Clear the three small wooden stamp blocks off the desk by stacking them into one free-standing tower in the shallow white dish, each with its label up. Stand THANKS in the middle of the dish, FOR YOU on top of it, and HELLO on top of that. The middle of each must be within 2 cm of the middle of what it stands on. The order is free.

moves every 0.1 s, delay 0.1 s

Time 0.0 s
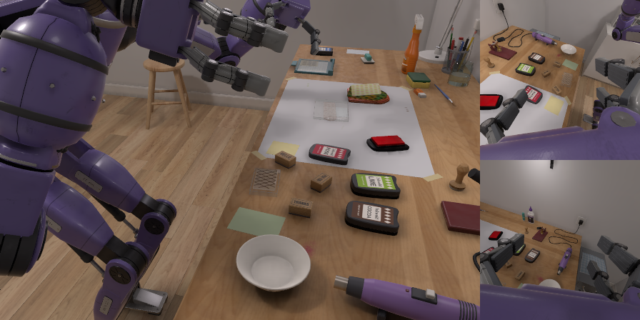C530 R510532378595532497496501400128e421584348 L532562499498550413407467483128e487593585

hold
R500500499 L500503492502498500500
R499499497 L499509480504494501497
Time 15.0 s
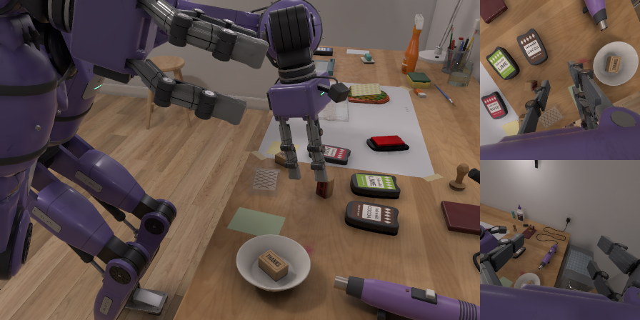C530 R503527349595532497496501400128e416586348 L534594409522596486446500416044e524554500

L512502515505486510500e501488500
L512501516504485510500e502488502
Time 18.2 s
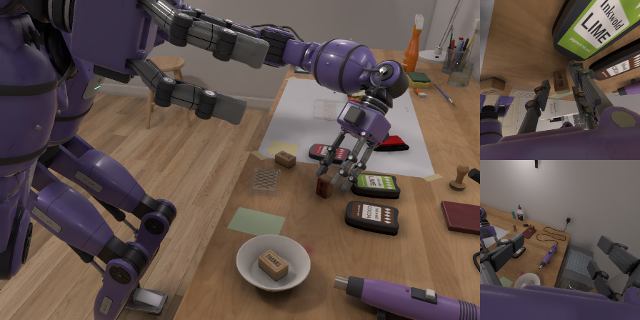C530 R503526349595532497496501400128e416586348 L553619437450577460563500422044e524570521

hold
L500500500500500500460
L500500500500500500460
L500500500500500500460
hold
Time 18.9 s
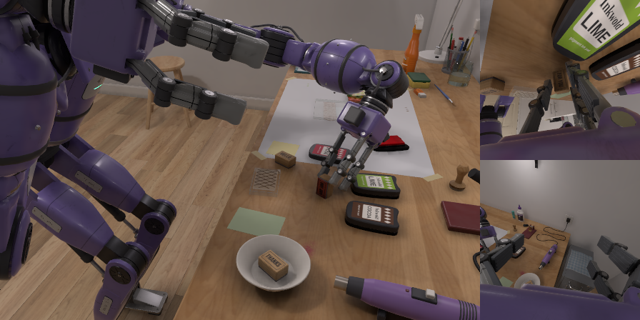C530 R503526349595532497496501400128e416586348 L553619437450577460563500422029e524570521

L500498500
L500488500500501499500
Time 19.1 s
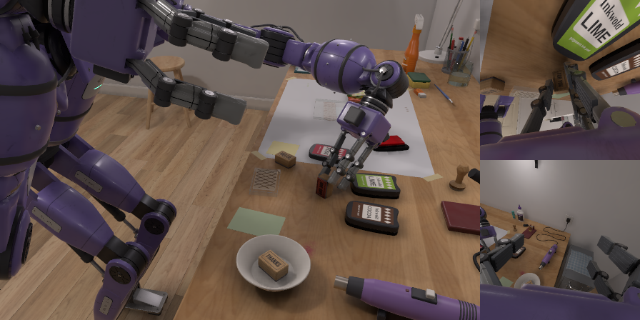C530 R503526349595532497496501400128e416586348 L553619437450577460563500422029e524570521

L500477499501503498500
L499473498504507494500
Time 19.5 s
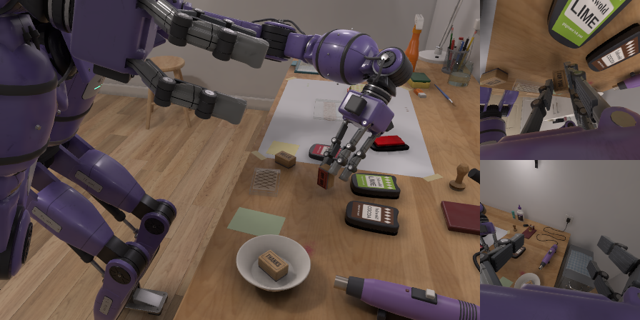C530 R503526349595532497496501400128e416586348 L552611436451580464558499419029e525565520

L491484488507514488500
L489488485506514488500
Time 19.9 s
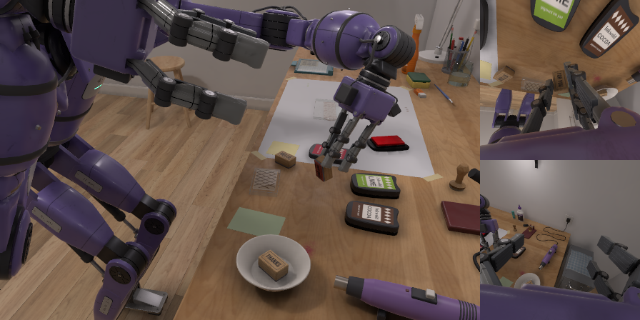C530 R503527349595532497496501400128e416586348 L549605432460589481543500409029e526556512

L486499481504513487500
L486499481503514487500
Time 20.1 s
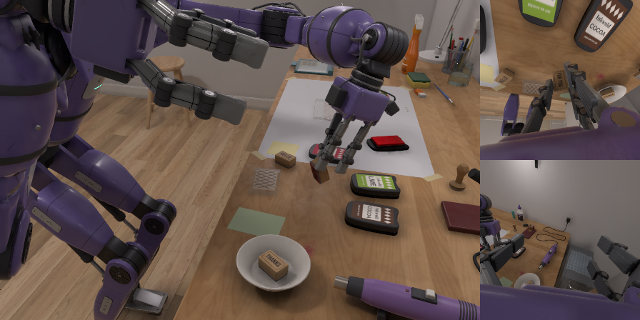C530 R503527349595532497496501400128e416586348 L546604428469595490530500405029e526553508

L487500482503514487500
L487500481502513487500
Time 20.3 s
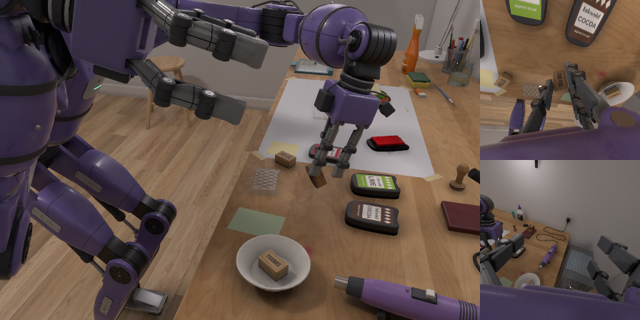C530 R503527348595532497496501400128e416586348 L543603423478597495520500402029e525551504

L486500481501513487500
L486500481500513487500
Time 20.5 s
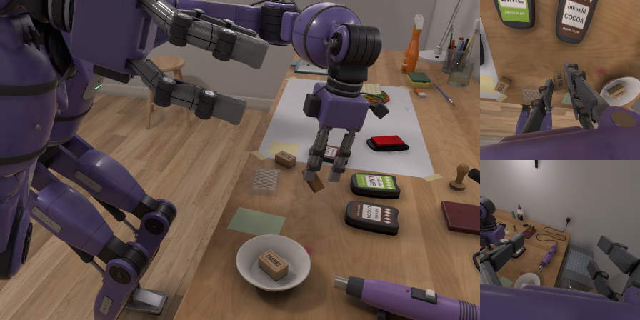C530 R503527349595532497496501400128e416586348 L540604419488599499510500400029e524549501

L487500481500513487500
L487500481499514487500
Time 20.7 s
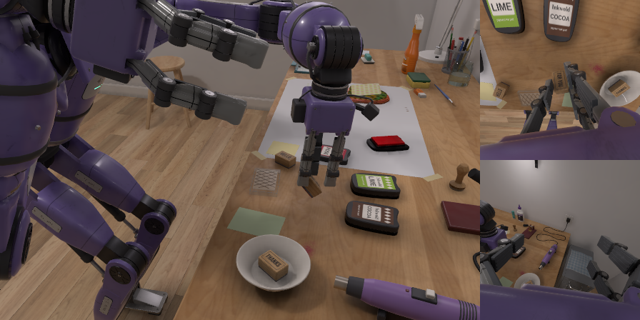C530 R503527349595532497496501400128e416586348 L537604415498600500500500400029e524548498

L486500481498514487500
L487500481497513487500
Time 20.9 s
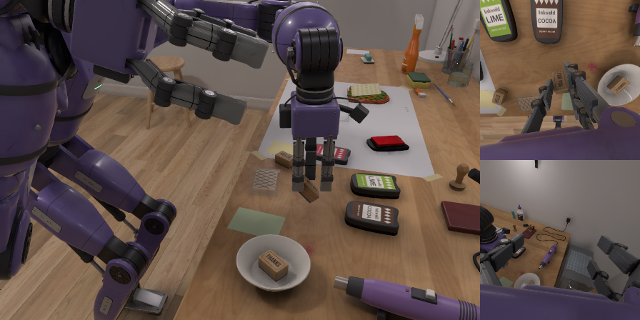C530 R503526349595532497496501400128e416586348 L534603412506600500492500400029e523547495

L487499480497513487500
L486499480496514487500
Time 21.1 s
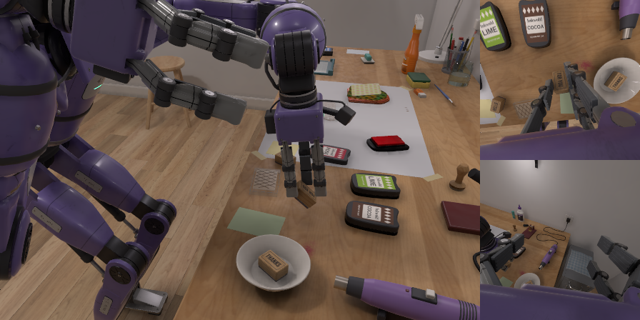C530 R503527349595532497496501400128e416586348 L531604408516599497481500402029e522546493

L486500481496514488500
L486500480495513488500
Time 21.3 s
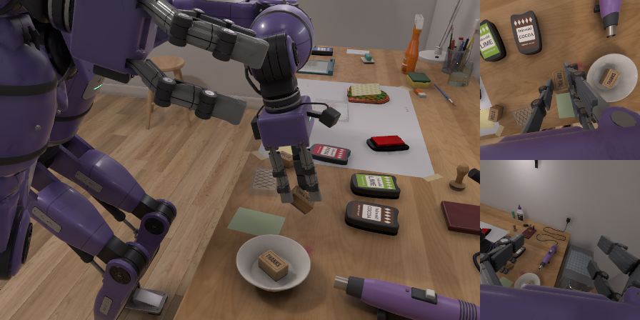C530 R503526349595532497496501400128e416586348 L528603403525596492471500404029e521545491

L486500480494513488500
L486500480493514488500
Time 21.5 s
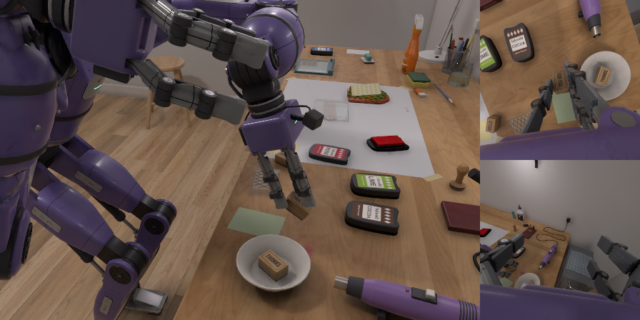C530 R503526349595532497496501400128e416586348 L525604398535592484459500409029e521545490

L486500481493514489500
L486501481493513489500
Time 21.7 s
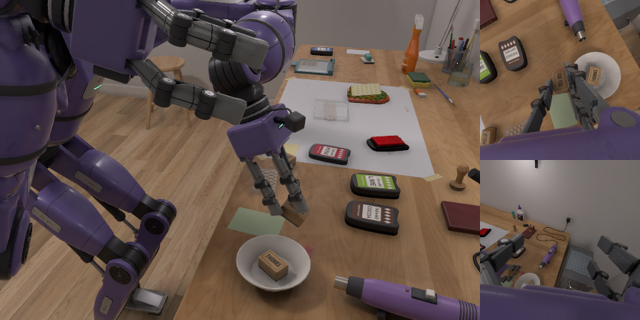C530 R503527348595532497496501400128e416586348 L521603393542588476449500414029e520545489

L486502480492513489500
L486503480491514490500
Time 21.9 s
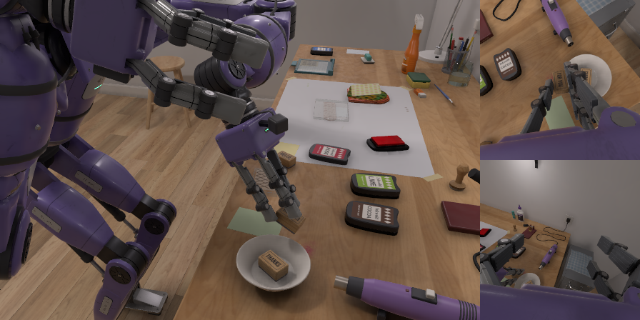C530 R503526349595532497496501400128e416586348 L518604389546582467441500419029e520545488

L486504481491514491500
L488506482491513491500
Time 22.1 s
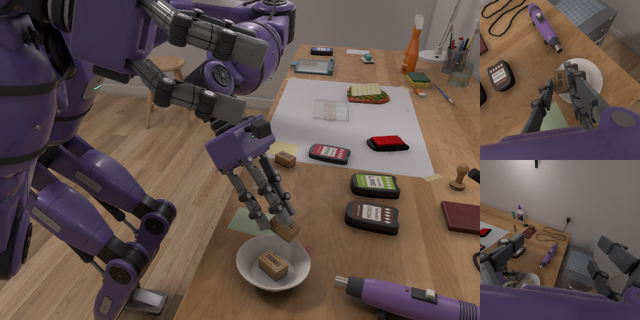C530 R503527348595532497496501400128e416586348 L515604384548576456433500426029e520547488

L489506484491511492500
L493504491494507496500
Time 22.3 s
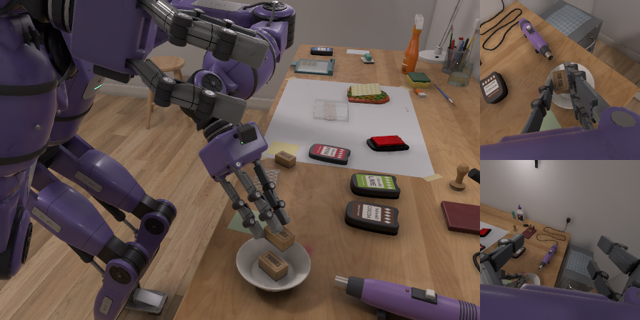C530 R503526349595532497496501400128e416586348 L512605380549569447426501433029e520550488

hold
L500500500500500500500
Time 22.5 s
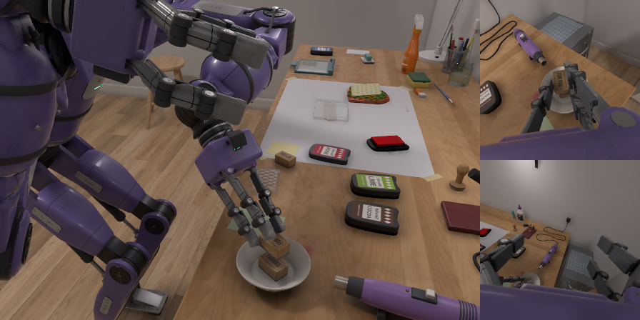C530 R503527348595532497496501400128e416586348 L510606378548564440422500438029e520552488

hold
L501501500
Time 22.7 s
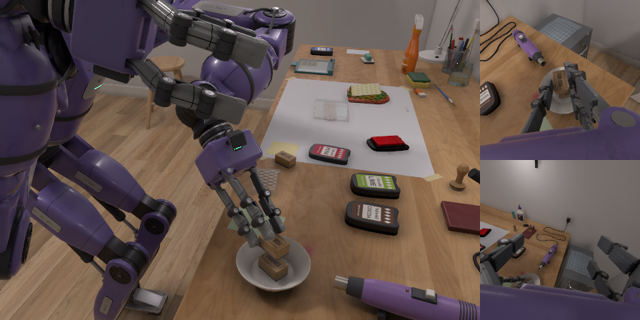C530 R503526349595532497496501400128e416586348 L510606378548564440422500438029e520552488

L501505500
L501510500500499500500
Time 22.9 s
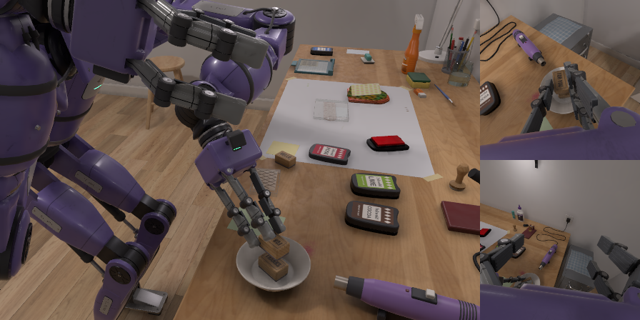C530 R503526348595532497496501400128e416586348 L510607378548564440422500438029e520552488

L500511499
L500509499500499500500e498503497
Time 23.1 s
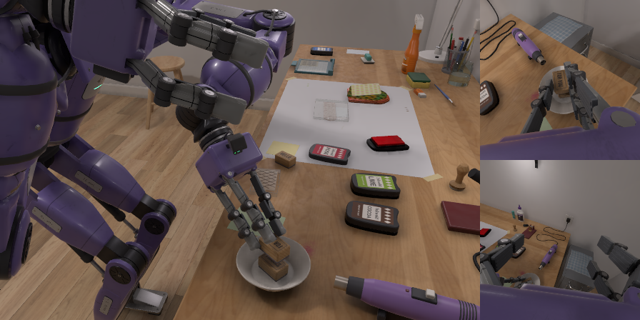C530 R503526349595532497496501400128e416586348 L511609378548564441422500437029e520554488

L499507500
L500505500500500500521
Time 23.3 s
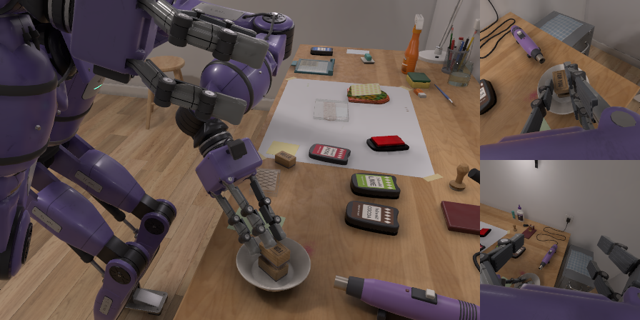C530 R503526348595532497496501400128e416586348 L511611377549564441423500437029e519555487

hold
hold
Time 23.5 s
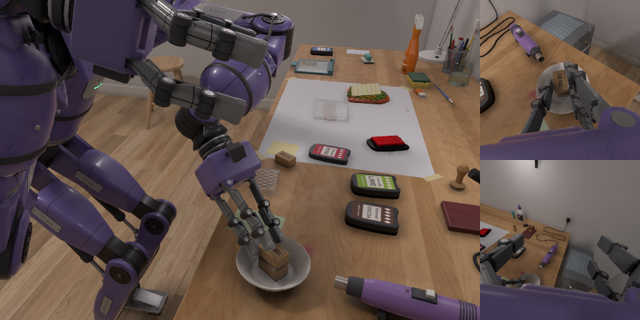C530 R503526349595532497496501400128e416586349 L510612377549564441423500436029e519555487

L500500501
hold
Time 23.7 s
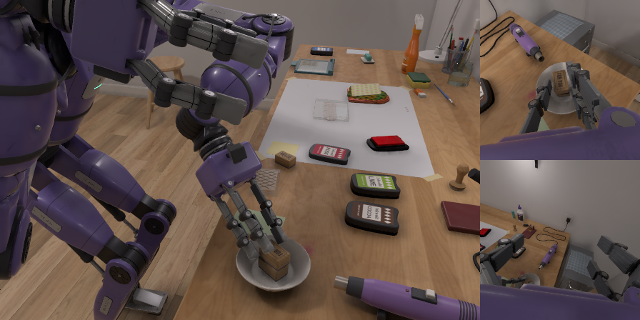C530 R503527349595532497496501400128e416586349 L511612377549564441423500437044e519556487

L500500500
hold
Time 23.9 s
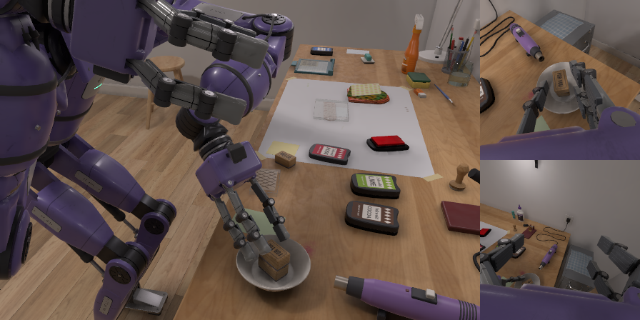C530 R503527349595532497496501400128e416586349 L511612378549564441423500437050e519556487

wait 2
L500488500
L500476503
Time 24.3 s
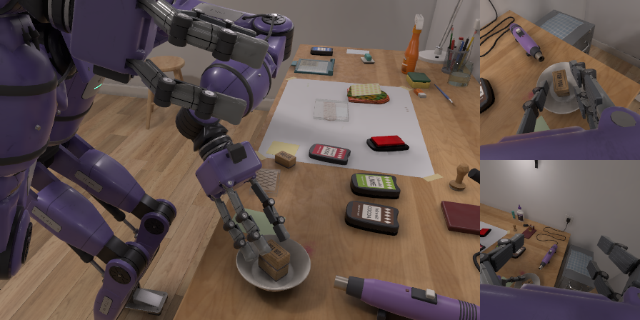C530 R503527349595532497496501400128e416586349 L511612378549564441423500437050e519556487

L503472517502499501500e508478514
L506476533504499503500e512475526
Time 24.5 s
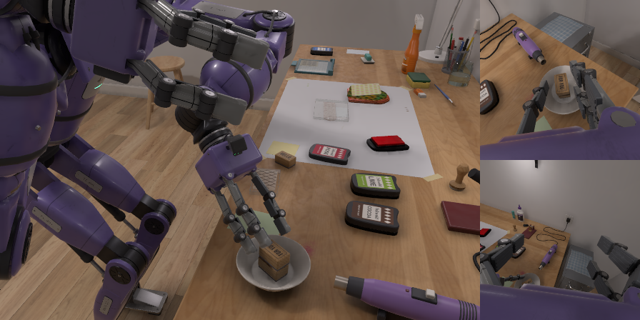C530 R503527348595532497496501400128e416586349 L511608378549564441423500437050e520553488

L508486544505499504500e513481536
L509497550506498505500e512489541
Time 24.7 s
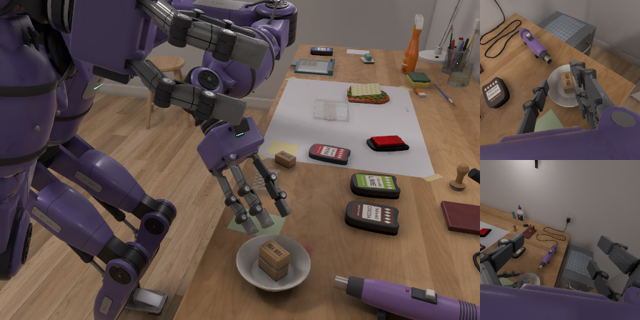C530 R503527348595532497497501400128e416586348 L512601385548567443423500436050e522547494

L509502552506498505500e510492543
L509503552505498504500e508492545
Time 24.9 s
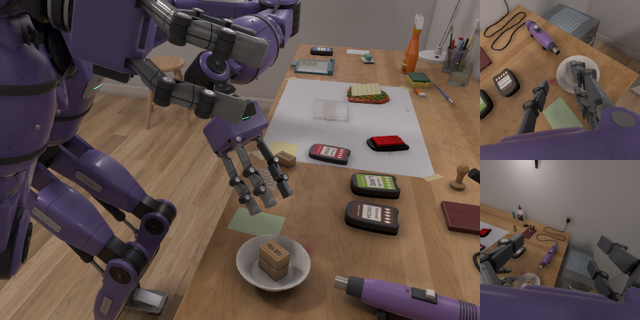C530 R503526349595532497497501400128e416586349 L514600396546571446424500435050e525545503

L510503552505498504500e505491546
L510503552506499505500e502491547
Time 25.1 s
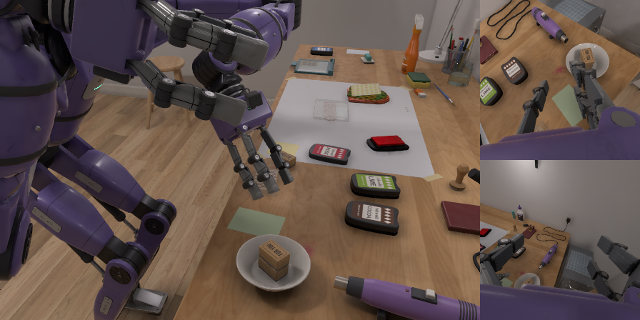C530 R503527348595532497497501400128e416586348 L516601407545574449425500434050e527543513

L509503552506499505500e499491547
L509503552506498505500e497490550
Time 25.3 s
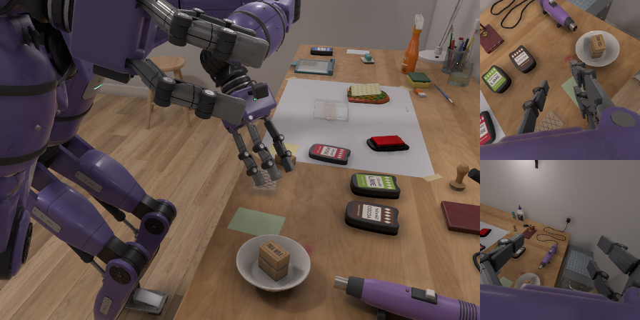C530 R503526349595532497497501400128e416586348 L517601416543576452425501434050e527541523

L509503552506498505500e493490548
L509503552505498505500e490491551
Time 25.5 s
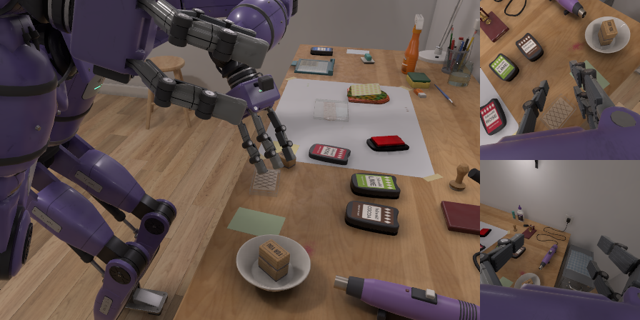C530 R503526349595532497497501400128e416586348 L520601430540580456426501433050e527539534

L509504552505498505500e487491551
L509507552506498505500e484490547
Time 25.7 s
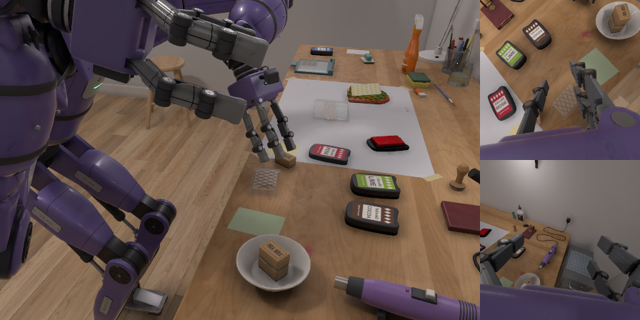C530 R503526349595532497497501400128e416586349 L522602441538583460427500432050e524537546

L508509548505499504500e482491542
L507512544505499504500
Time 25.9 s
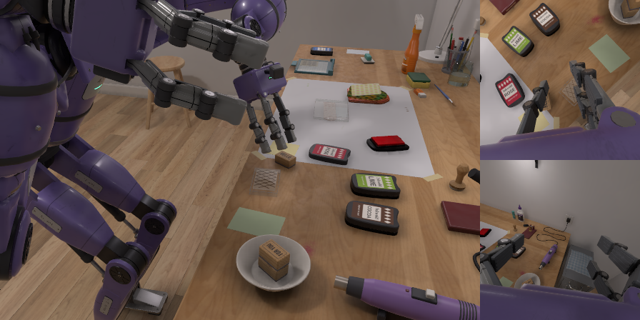C530 R503526349595532497497501400128e416586349 L524603453535586464427501431050e521535556

L506514534504499504500
L505511522503499502500
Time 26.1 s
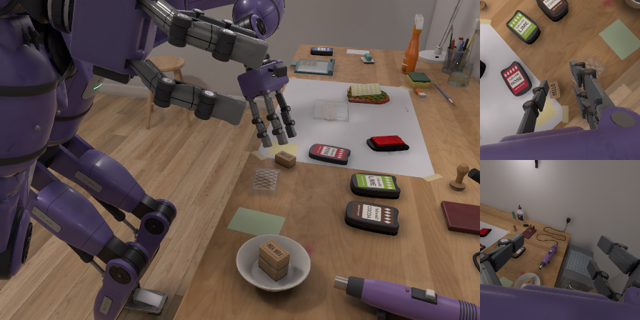C530 R503527349595532497497501400128e416586349 L525606463533588467428501431050e517534565

L502507512502499501500
hold
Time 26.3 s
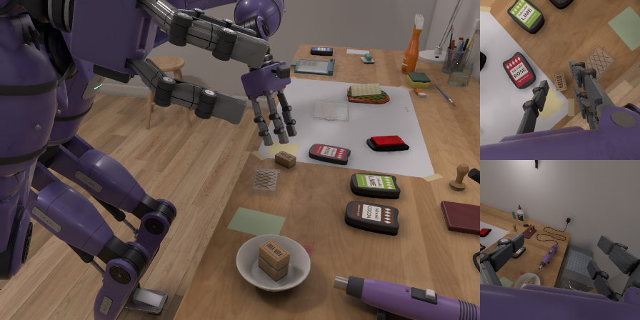C530 R503526349595532497497501400128e416586348 L526608468531590468428501430050e515534569

hold
hold
